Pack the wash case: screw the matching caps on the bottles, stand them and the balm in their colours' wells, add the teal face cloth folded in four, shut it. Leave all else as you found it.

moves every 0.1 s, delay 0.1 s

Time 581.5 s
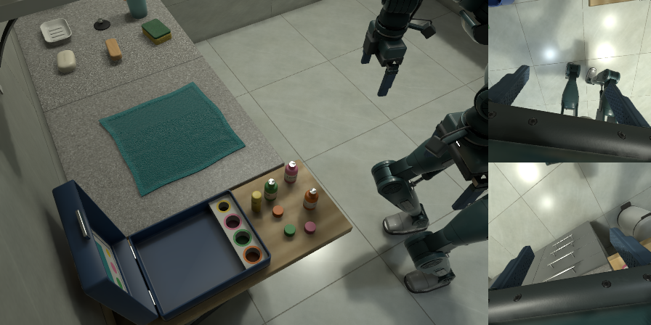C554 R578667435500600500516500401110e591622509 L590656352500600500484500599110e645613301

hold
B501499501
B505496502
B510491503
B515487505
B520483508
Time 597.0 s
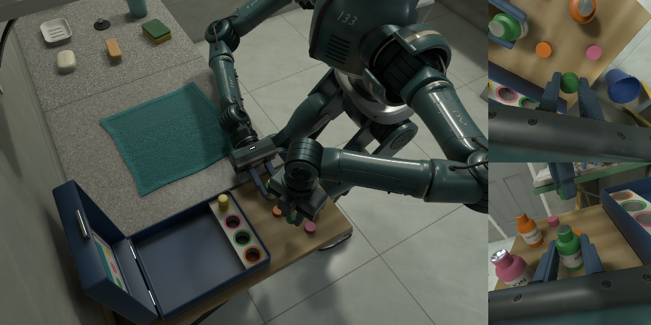C554 R514700372544524414411500455030e480679494 L521691352499600500580501440025e596633337

L490494524500461499500
L489500527500454500500
L488502529500451500500
L488502529500451500500e477486503
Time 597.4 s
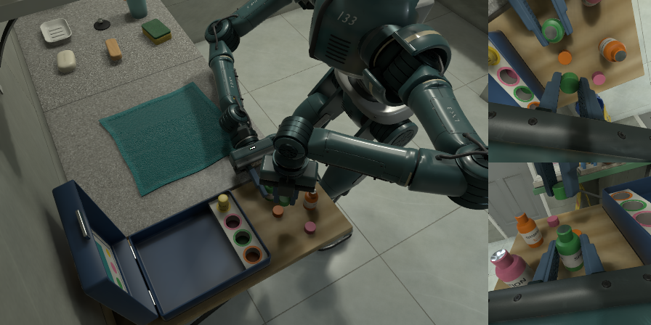C554 R514700372544524414411500455030e480679494 L517690363500600500600500499025e587630337

L488502528500453500500
L489501525500457501500
L493501519500467500500
L496501512500479500500
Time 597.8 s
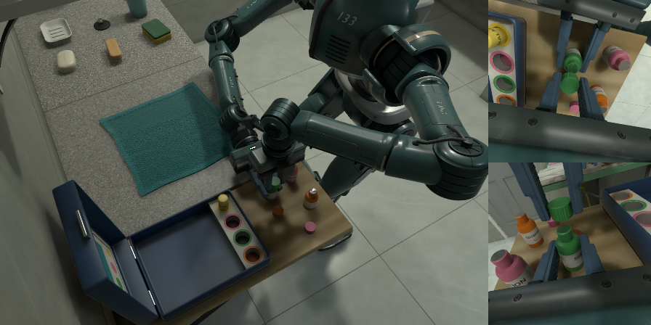C554 R514700372544524414411500455030e480679494 L512690374500600499583500555025e578625339

L498500505501490500500
hold
hold
hold
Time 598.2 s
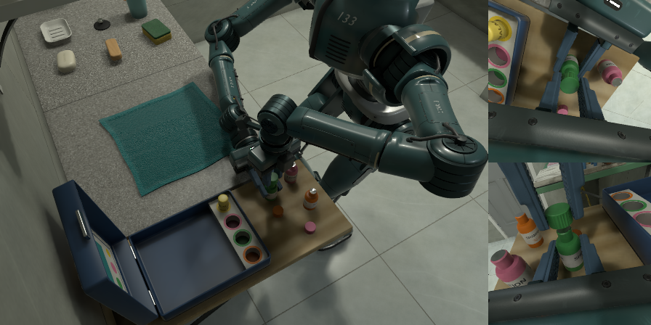C554 R514700372544524414411500455030e480679494 L512690375500600500578500563025e577625339

L499503501
L498506501
L499507501
L500507501
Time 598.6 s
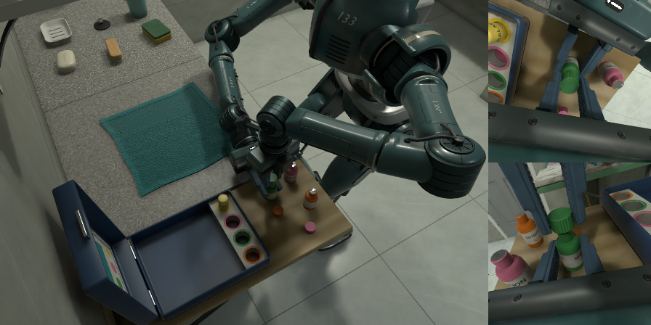C554 R514700372544524414411500455030e480679494 L511692375500600500578500562025e576625339

L500507500
L500506500500503500500
L500504500500522500500
L500502500500543500500e499501500
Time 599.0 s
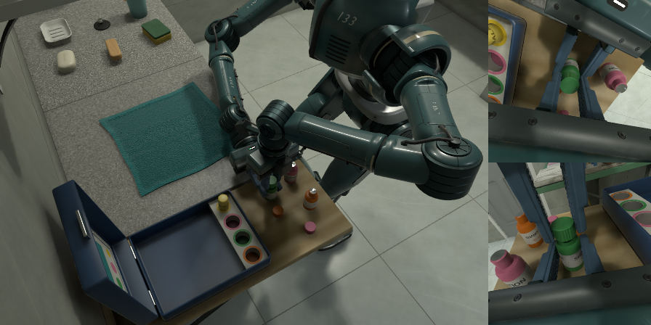C554 R514700372544524414411500455030e480679494 L511695376500600500585500552025e576627339

L501500500500554500500
L501500500500556500500
L501500499500556500500e501500500
L500501499500556500500
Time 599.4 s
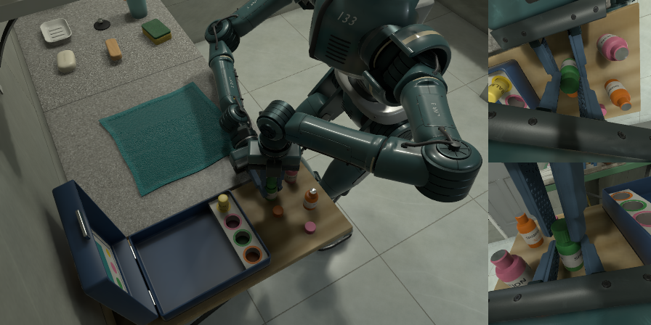C554 R514700372544524414411500455030e480679494 L512695375500600500597500475025e576627338

L500500499500556500500
L500500499500556500500
L500500499500556500500e500500500
L500501499500556500500
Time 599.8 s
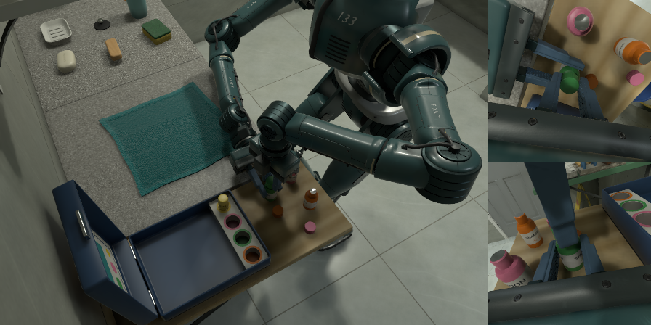C554 R514700372544524414411500455030e480679494 L512695375500600501549500413025e577628338

L500500499499556500500
L500500499500556500500
L500501499500557500500e500501500
L499501499500557500500
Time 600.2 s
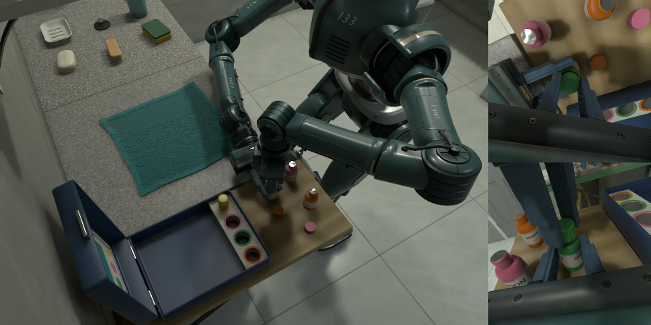C554 R514700372544524414411500455030e480679494 L512695375500600500469501405025e577629338

L499500499500556500500
L499500499500556500500
L499500499500556501500e501499500
L499500499500556500500
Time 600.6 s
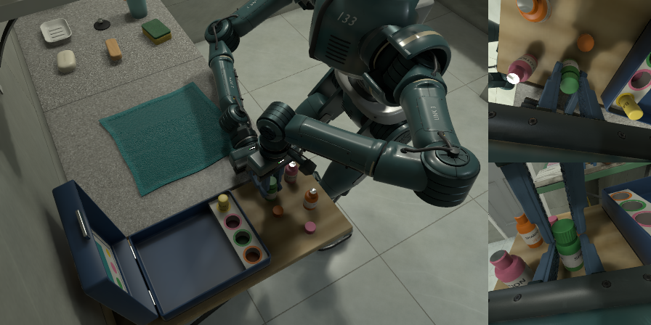C554 R514700372544524414411500455030e480679494 L511695375500600501409500458025e577630338

L499500500499556500500
L499501500499556500500
L499501500500556500500e499501500
L499500500500556500500
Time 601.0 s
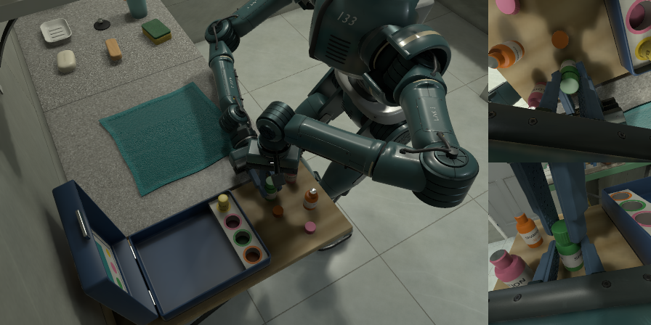C554 R514700372544524413411500455030e481679494 L511695375500600500407500537025e576631338

L499500500500557500500
L500500500500556500500e500501500
L500500500500556500500
L500500500500556500500
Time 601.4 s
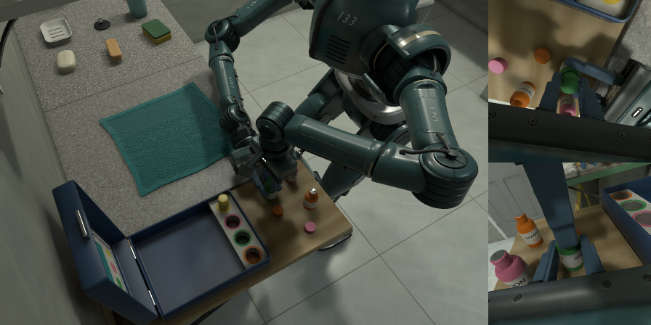C554 R514700372544524414411500455030e480679494 L511695375500600500463500593025e576631338

L500501500500557500500e500500500
L500501500500552500500
L500500500500534500500
hold
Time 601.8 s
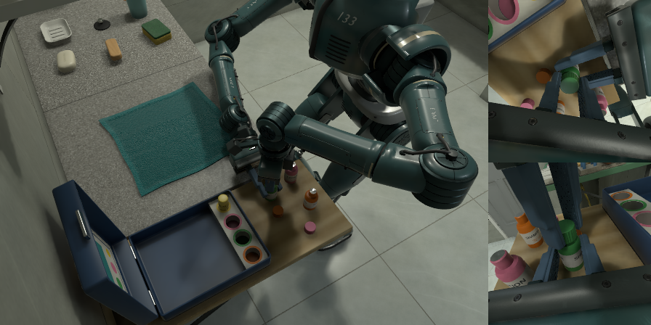C554 R514700372544524414411500455030e480679494 L511695375500600500531500595025e576632338

hold
L499500500499500500500
hold
hold
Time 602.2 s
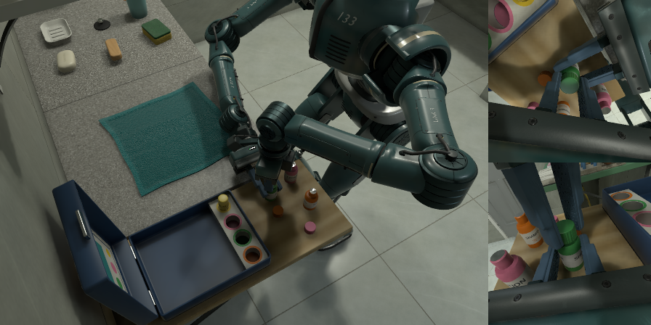C554 R514700372544524413411500455030e481679494 L511695375500600500533500595025e576632338

L500500500500500500511
hold
hold
hold
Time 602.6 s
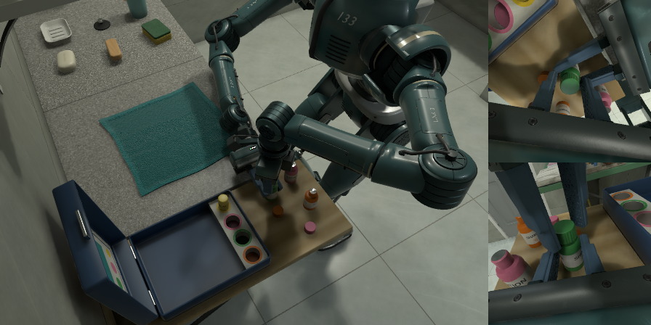C554 R514700372544524414411500454030e480679494 L511695375500600500533500595036e576632338

L500500500500497500500
L500500500500478500500
R500500500 L500500500500457500500
L500500500500447500500e501497500
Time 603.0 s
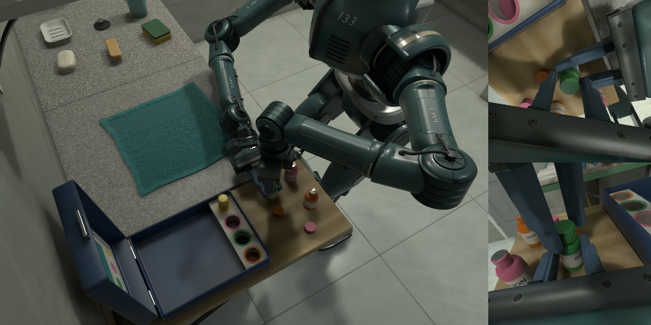C554 R514700372544524414411500455030e480679494 L511695375500600500502500600036e576632338

L500500500500445500500
L500500500500445500500
L500501500500445500500e501497500
L500500500499444500500
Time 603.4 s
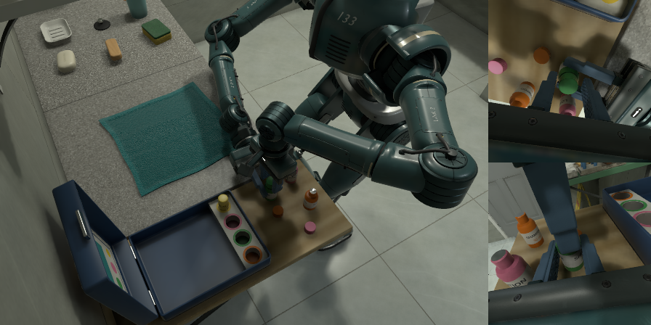C554 R514700372544524414411500455030e480679494 L511696375500600500430500571036e576631338

L500499500499445500500
L500500500500445500500
L500501500500445501500e501498500
L500500500500445501500
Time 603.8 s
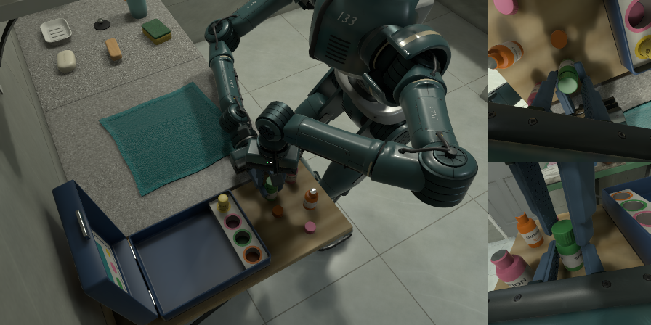C554 R514700372544524414411500455030e480679494 L511696375500600500400500499036e576630338

L500499500500444500500
L500500500500444500500
L500500500500448500500e500496501
L501500501500467500500
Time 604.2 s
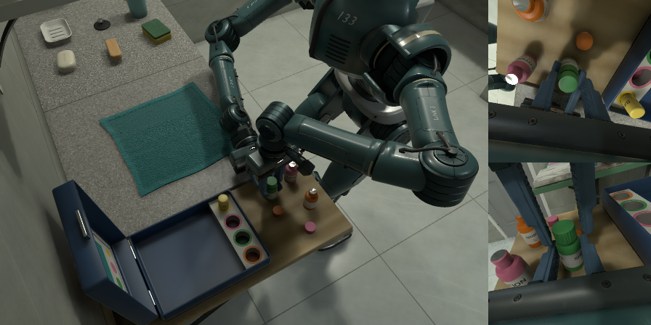C554 R514700372544524414411500455030e480679494 L511695375500600500430500428036e576629338

hold
L500500500
L499500500500500500464
hold
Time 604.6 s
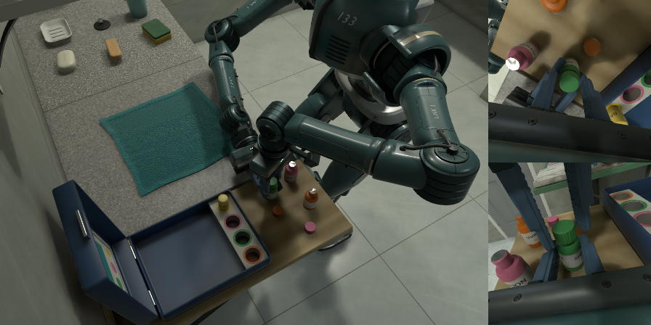C554 R514700372544524414411500455030e480679494 L511695375500600500439500421036e576629338

L500500500
hold
hold
hold
L500500499500503500500
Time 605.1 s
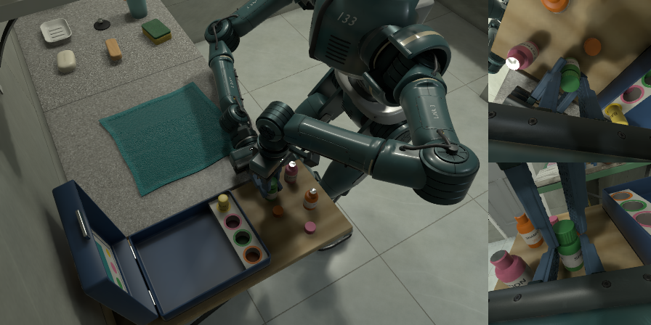C554 R514700372544524414411500455030e480679494 L511695376500600500439500421025e576629338

L500500499500521500500
L500500499500539500500
L500500499500549500500
L500500499500551500500e500500500
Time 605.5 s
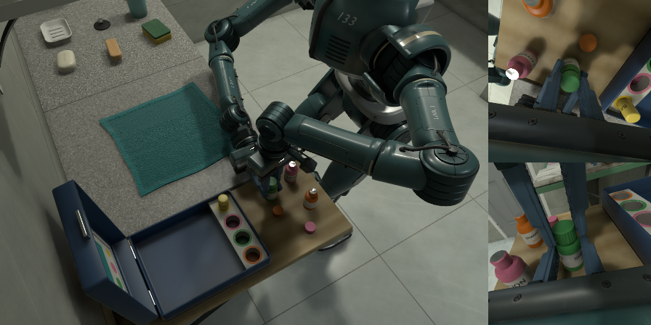C554 R514700372544525414411500455030e480679494 L511695376500600501414501449025e576630338

L500500499500551500500
L499500499499552500500
L499500499500552500500
L499500499500551500500e500499500
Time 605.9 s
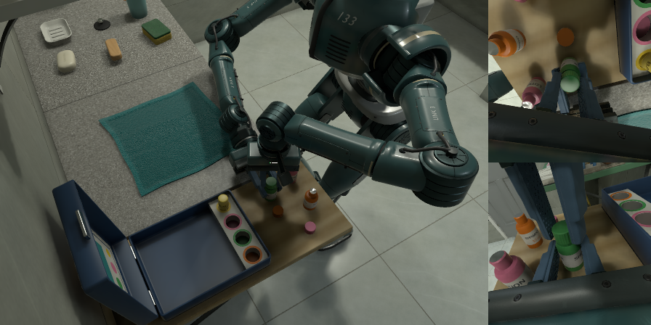C554 R514700372544524413411500455030e480679494 L511696376500600500402500520025e576631338

L499500499500551501500
L499500499500551501500
L499500499500552500500
L499500499499550500500e499499500
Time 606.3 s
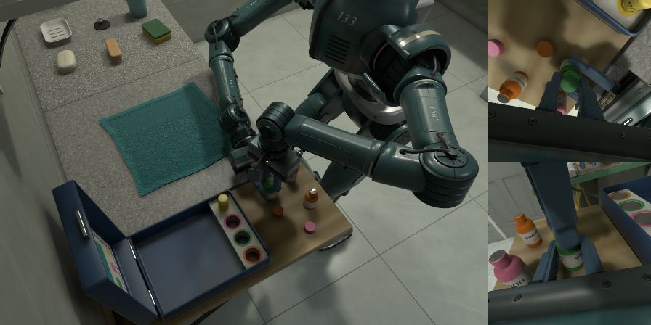C554 R514700372544525413411500455030e480679494 L511696376500600501441500581025e576632338

L499500500500543500500
L499500500500535500500
L499500500500527501500
L499500500500520501500
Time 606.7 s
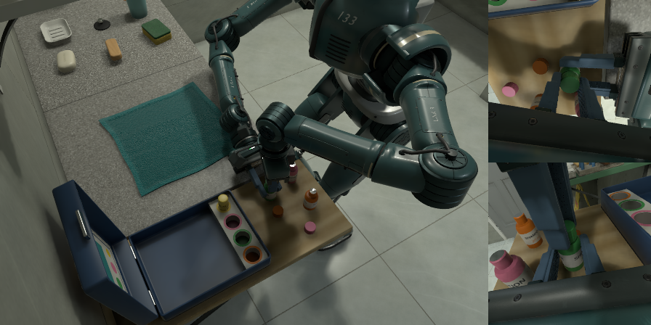C554 R514700372543524413410500456030e480679494 L511696375500600500493500600026e576632338

L500500500500511500500
hold
hold
R500500500500499500516
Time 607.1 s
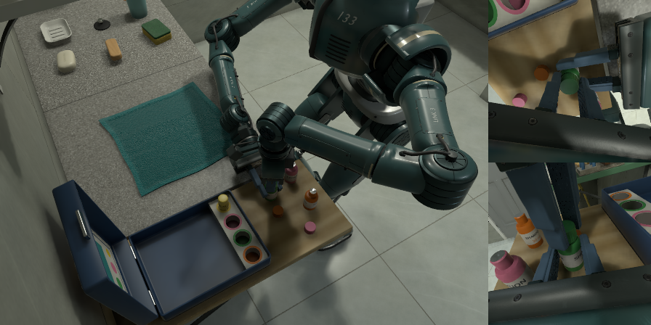C554 R514700372543524413410500456030e480679494 L511696375500600501505499600025e576632337

hold
hold
hold
R500499501 L500499500
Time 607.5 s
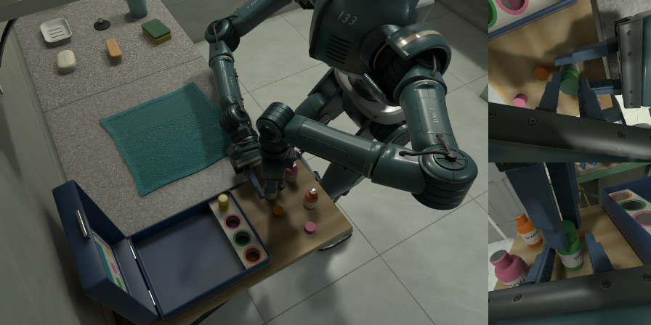C554 R514700372544524413411500455046e481679494 L511696375500600500507500600025e576632337

R498499505 L500494500500497500500
R495498512 L500487500500492500500
R489497522 L500476500500484500500
R488496531 L500469499500477500500
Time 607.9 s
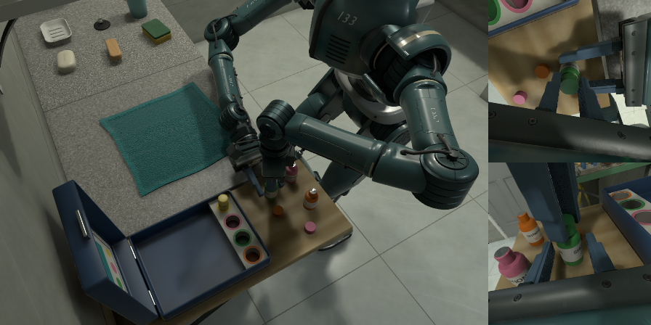C554 R513700376544524413411500455046e478678499 L511692375500600500499500600025e577630338

R497496535 L496471492500469500500e503487502
R510497535 L491480484500462500500
R520499532 L486490474500454500500
R525500528 L482497468500448500500
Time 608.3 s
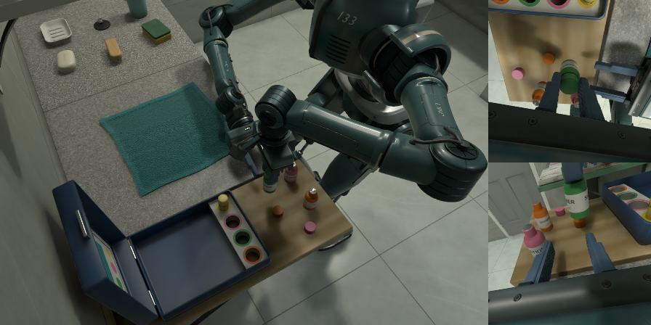C554 R513698390544524413411500455046e474674512 L508681371500600500451499587025e577627338

R522501520499499500500 L480500464500445500500e494496502
R514500512 L480500464500445500500
R507501506 L480499464500445500500
L481500465499446500500
